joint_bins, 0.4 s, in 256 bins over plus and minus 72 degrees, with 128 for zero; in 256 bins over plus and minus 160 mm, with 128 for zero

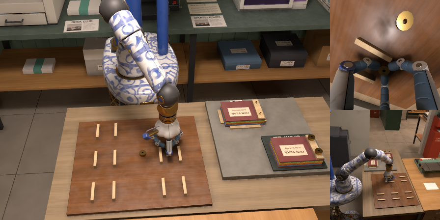R joints 20 41 40 106 -36 46 -139, 509 80 14, 0 0 -100, -100 4 0, 20, tips 0 -20 132, 14 8 132, -16 8 132. Torso joints 572. Base. Camera 1400 -70 995, -74 12 -66, 16 99 0

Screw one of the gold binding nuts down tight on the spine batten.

130 121 135 126 134 137 123 9 128 128 128 128 128 128 128 128 128 128 128 128 128
